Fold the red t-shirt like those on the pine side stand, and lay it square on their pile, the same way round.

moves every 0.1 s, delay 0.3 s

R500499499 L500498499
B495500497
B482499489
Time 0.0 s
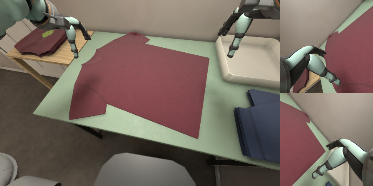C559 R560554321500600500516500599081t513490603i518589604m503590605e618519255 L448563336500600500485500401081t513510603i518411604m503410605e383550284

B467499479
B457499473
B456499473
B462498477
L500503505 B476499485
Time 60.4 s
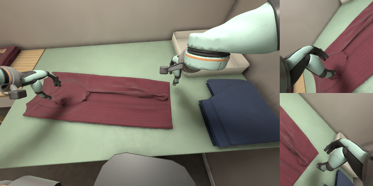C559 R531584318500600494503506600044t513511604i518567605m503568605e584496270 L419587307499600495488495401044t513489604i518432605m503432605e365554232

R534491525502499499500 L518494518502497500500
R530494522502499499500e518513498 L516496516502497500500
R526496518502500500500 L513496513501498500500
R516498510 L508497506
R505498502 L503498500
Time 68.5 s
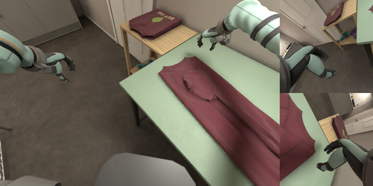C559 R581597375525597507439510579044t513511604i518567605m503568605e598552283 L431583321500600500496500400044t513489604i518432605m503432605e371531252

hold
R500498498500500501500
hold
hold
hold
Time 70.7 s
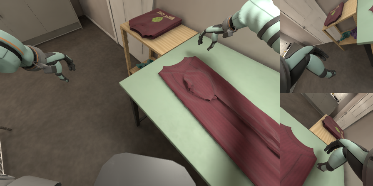C559 R579595374500600500453500588044t513511604i518567605m503568605e600553282 L431583321500600500496500400044t513489604i518432605m503432605e369540253

R501502499 L519503504500498500500
R501502499 L522504505500498500500
R500502498 L525505506500498500500
R499502498 L528505506501498500500
R500502498 L530506507501498500500
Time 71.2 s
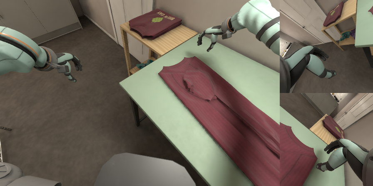C559 R579596375500600500453500588046t513510604i518568605m503569605e599553282 L438585323500600499498499400045t513490604i518432605m503432605e371544262

R500502498 L532506507500498500500
R500503498 L533506508500497500500
R500504498 L534507508501497499500
R500504498 L535508508501497499500
R500503498 L536508508500497500500
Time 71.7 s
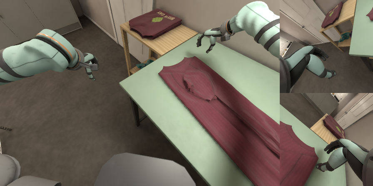C559 R579598374500600500453500588046t513510604i518568605m503569605e599554282 L454589327499600499502499400045t513490604i518432605m503432605e382557282

R500503498 L536508509500497500500
R500504499 L537508509500497499500
R500504499 L537508509501497499500
R499503498 L537508509501497499500
R499503498 L537508509500497500500
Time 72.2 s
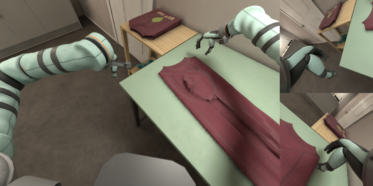C559 R579601374500600500453500588046t513510604i518568605m503569605e599556282 L474594333499600499508499400045t513490604i518432605m503432605e401563299

R499504498 L537508508500497500500
R500504498 L536508509501497499500
R500503498 L535508509501498499500
R499503498 L534508508500498499500
R499503498 L533507508500497499500
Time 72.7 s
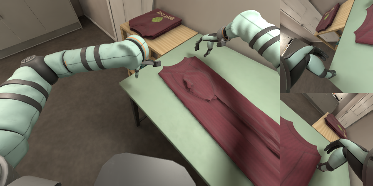C559 R579604374500600500453500588046t513510604i518568605m503569605e599558282 L493599338499600499514499401045t513490604i518432605m503432605e422565308

R499502498 L531507508501497499500
R499502498 L530507508501498499500
R499502498 L528506507500498499500
R499502498 L526505507500498499500
R499502498 L524505506501498499500
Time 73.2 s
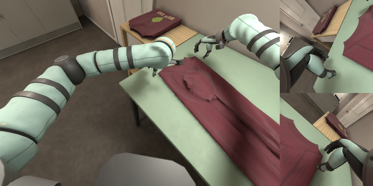C559 R579607374500600500453500588046t513510604i518568605m503569605e598559282 L514605344499600500520500402045t513490604i518432605m503432605e443568310

R499502498 L522505505501498499500
R498501498 L519504505500498499500
R498500498 L515503504
L508501502
hold
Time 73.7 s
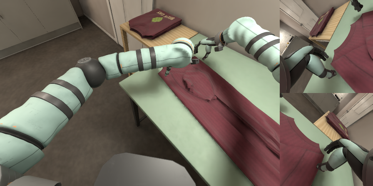C559 R579610374500600500453500588046t513510604i518568605m503569605e598560282 L528609348499600500524500403045t513490604i518432605m503432605e459568308

hold
R499498499
hold
hold
hold
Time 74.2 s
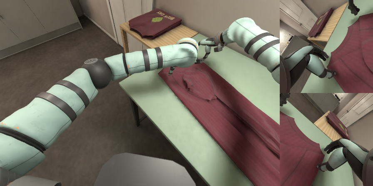C559 R579610374500600500453500588046t513510604i518568605m503569605e598561282 L532610349500600500524500403045t513490604i518432605m503432605e465568306

R498498498
L497499499
hold
L498498499
L498498499
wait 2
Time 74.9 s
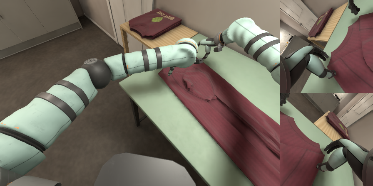C559 R579610374500600500453500588046t513510604i518568605m503569605e598561282 L531610349500600500524500403045t513490604i518432605m503432605e464568306

R498501498 L499502499500499500500
R497505497 L498506499
R497508497501501499500 L498508498
R497509498 L499509498501500499500
R498509498500500500500 L499510498
R499510498 L499510499
R499509498 L499509499
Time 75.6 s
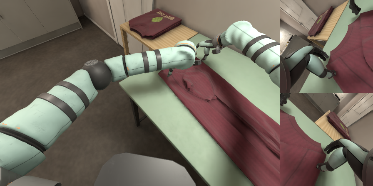C559 R578613374500600500453500588046t513510604i518568605m503569605e598562281 L531613349500600500525500403045t513490604i518432605m503432605e464570306

R498506498 L498507499
R499502498 L498503499
R499499498
hold
hold
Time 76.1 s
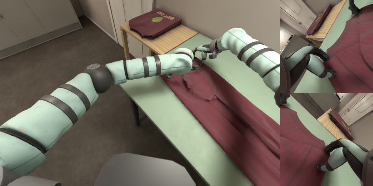C559 R578619374500600500453500588046t513510604i518568605m503569605e596565281 L531619349500600500525500403045t513490604i518432605m503432605e464573305

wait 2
R498498498
R497497499t500500501
hold
R499498498
R499498498t500501500
Lt500500501
L499499498
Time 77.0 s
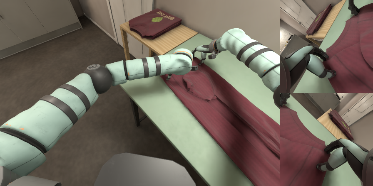C559 R578619374500600500453500588046t512510605i518568605m503569605e596565282 L531619349500600500525500403045t513490604i518432605m503432605e464573305

R499500498 L499500499
L499500499
L499500499
R499500499t501501499 L499501499
Lt500501499
R498500498
L499501499
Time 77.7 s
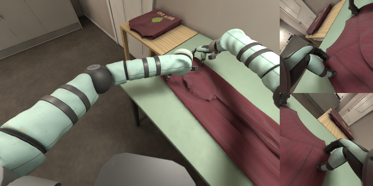C559 R578619374500600500453500588046t512510605i518568605m503569605e596566282 L531619349500600500525500403045t513490605i518432605m503432605e464573305

R499501499
L499501499
hold
Rt501501501 L499501499
hold
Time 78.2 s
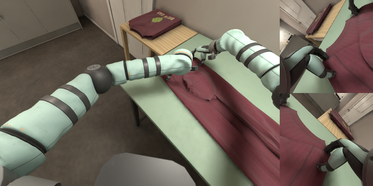C559 R578620374500600500453500588046t512510604i518568605m503569605e596566282 L531620349500600500525500403045t513490604i518432605m503432605e464573305

hold
Rt501505500i500495500m500495500 Lt500495500i500505500m500505500
hold
Rt500505500i500495500m500495500 Lm500505500
Ri500495500m500495500 Lt500495500i500504500m500505500
Rt500505500i500495500m500495500 L499502500i500504500m500505500
Ri500495500m500495500 Lt500499500i500504500m500505500
Rt501506500i500495500m500495500 Li500504500m500505500
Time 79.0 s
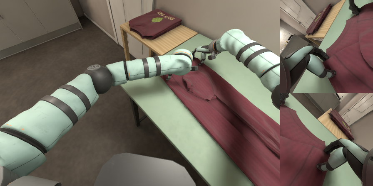C559 R578620374500600500453500588041t512511605i518564605m503565605e595566283 L531620349500600500525500403040t513489604i518436605m504436605e464573305

Ri500495500m500495500 L499501500i500504500m500505500
Ri500495500m500495500 Lt500499500i500504500m500505499
Rt501501500i500495500m500495500 Li500504500m500506499
Ri500494500m500495500 Li500504500m500505500
R499500499i500494500m500494500 Li500504500m500504500
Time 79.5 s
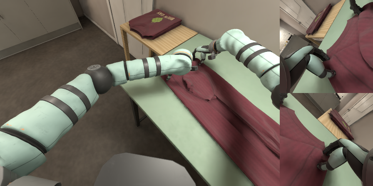C559 R578620374500600500453500588033t512511605i518557605m503558605e595566283 L531620350500600500525500403034t512489604i518442605m504443605e465573305

Ri500494500m500494500 Li500504500m500504500
R499501498i500493500m500494500 Li500504500m500505500
Ri500493500m500494500 Li500505500m500505500
Ri500492499m500494500 Li500505500m500505500
Ri500492498m500493499 Li500505500m500505500
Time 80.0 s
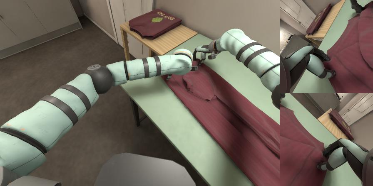C559 R578619374500600500453500588027t512511605i518549606m503551606e596566283 L531620349500600500525500403028t512489604i518448605m504450605e465573305

Rm500493499 Li500505500m500505500
Rm500493499 L499502499i500505500m500505500
Rt500507499i499498499m500499499 Li500506499m500505499
Rt501519497i498491496m501496497 L499501499i500506498
Rt502531492i497485492m501492495 Lt501489499i499505498
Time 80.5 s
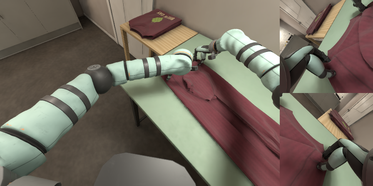C559 R578619374500600500453500588018t512510605i518540605m503543606e596566282 L531620349500600500525500403021t512489604i518454606m504457606e465573305

R499501499t504536488i497481488m501490494 Lt502477496i498510495m501505497
Rt503532488m501491495 Lt503466491i498516492m501509495
Rt503531488i497484490m501491496 Lt503467489i499517490m501510494
Rt503531488 L498501500t503471489i499516491m501509495
Rt503532487m501490495 L498502500t503470488i498517489
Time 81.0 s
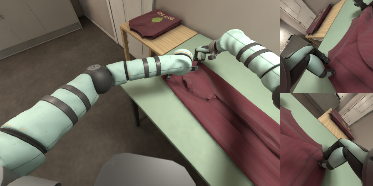C559 R578620374500600500453500588004t513520604i517535603m503538603e596566282 L531620349500600500525500403009t513484604i516463603m504462604e464573305

Lt503469488m501508495
Rt503532487 Lt503468487
R499502499 L499501500
Lt503468487i497517489
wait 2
R499497499 L499497499
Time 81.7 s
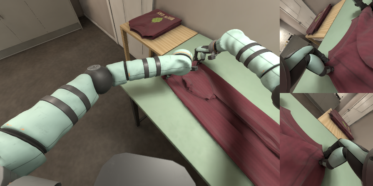C559 R578620374500600500453500588002t513522604i517536603m504537604e596566283 L531620349500600500525500403001t513478604i517464603m504464604e464574305

R500492498 L499492499
R501487497t503532487 L500487498
R501483496 L500484496500500501500
R501481494 L500482494t503469487
R501481493500499500500 L501481494
R502481494 L502481494
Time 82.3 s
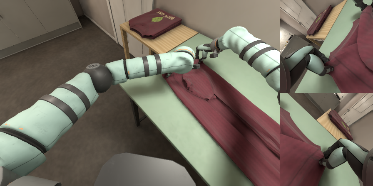C559 R578616373500600500453500588002t513522604i518536603m504537605e597564281 L531616348500600500525500403000t513477604i517464603m504464604e464572305

R502481494 L502481493
R503481492 L502481492500501500500
R503481491 L502481492
R503482491 L503482491
R503483491 L503484490
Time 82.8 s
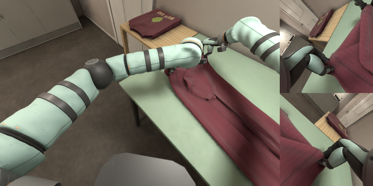C559 R580607371500600500452500588002t513522604i518536603m504537605e602560279 L533606345500600500525500403000t513477604i517464603m504464604e465568306

R503484491 L503485491
R502485491 L503485492499501500500
R502487491 L502487492e502489502
R502490493 L502490492e501488502
R501494496 L500494496e501494500
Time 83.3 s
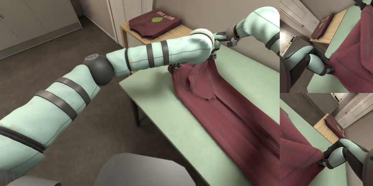C559 R582598366500600500452500588002t513522604i518536603m504537605e608556275 L535598341499600500524500403000t513477604i517464603m504464604e467564306

R499497498
hold
hold
L499498498
hold
hold
